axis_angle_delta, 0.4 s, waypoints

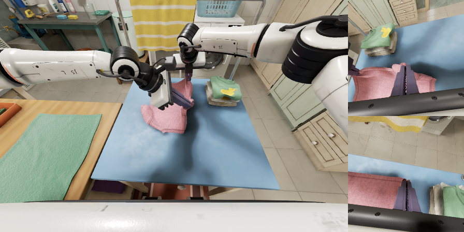R 690 -78 865, 47 -12 -87, -6 -99 10, 3. L 463 -52 899, 20 -64 -74, -98 -10 -18, 3. Base. Head 0 52. Camera 145 0 1231, 61 0 -79, 0 -100 0

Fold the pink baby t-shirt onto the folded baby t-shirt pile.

right position: 0.0 1.4 -0.7; rotation: -0.93 -0.25 -0.25 6.0; gripper: 0.0
left position: 0.2 3.7 -1.5; rotation: -0.25 -0.61 -0.75 6.2; gripper: 0.0
base: 0.0 0.0 0.0
